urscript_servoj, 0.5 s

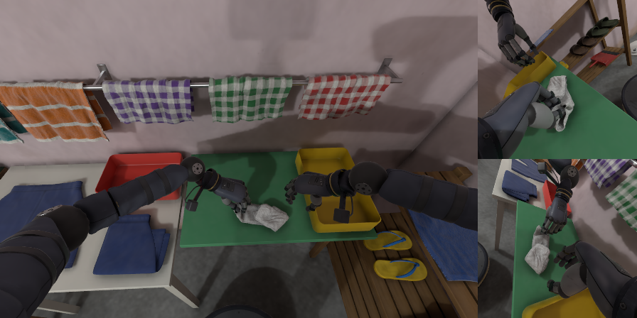R joints 54 63 -81 116 68 -39 -5, 439 -182 953, 0 0 -100, 53 84 0, 37, tips 15 21 124, 21 74 125, 4 73 125, -13 74 122, -28 76 109. L joints 46 25 -73 77 96 -52 -68, 468 1 865, -2 -16 -99, 14 98 -16, 0, tips 19 -47 121, 21 -60 127, 4 -54 124, -13 -50 121, -28 -52 109. Torso joints 827. Base. Head 0 50. Camera 127 0 1534, 64 0 -77, 0 -100 0
servoj([0.9383, 1.0992, -1.4140, 2.0172, 1.1830, -0.6883, -0.0863]) # right
rq_move(156) # right
set_thumb([0.015, 0.021, 0.124]) # right
set_index([0.021, 0.074, 0.125]) # right
set_middle([0.004, 0.073, 0.125]) # right
set_ring([-0.013, 0.074, 0.122]) # right
set_little([-0.028, 0.076, 0.109]) # right
servoj([0.7999, 0.4436, -1.2654, 1.3405, 1.6694, -0.9129, -1.1918]) # left
rq_move(255) # left
set_thumb([0.019, -0.047, 0.121]) # left
set_index([0.021, -0.060, 0.127]) # left
set_middle([0.004, -0.054, 0.124]) # left
set_ring([-0.013, -0.050, 0.121]) # left
set_little([-0.028, -0.052, 0.109]) # left
set_torso([0.827])
set_base([0.000, 0.000, 0.0000])
set_head([-0.0004, 0.8743])

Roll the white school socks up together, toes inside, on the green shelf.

servoj([0.8571, 0.4475, -1.3083, 1.4008, 1.5850, -0.9377, -1.0475]) # left
set_thumb([0.020, -0.073, 0.106]) # left
set_index([0.019, -0.036, 0.116]) # left
set_middle([0.005, -0.046, 0.120]) # left
set_little([-0.028, -0.051, 0.109]) # left
set_base([0.000, 0.000, 0.0002])
set_head([0.0018, 0.8741])
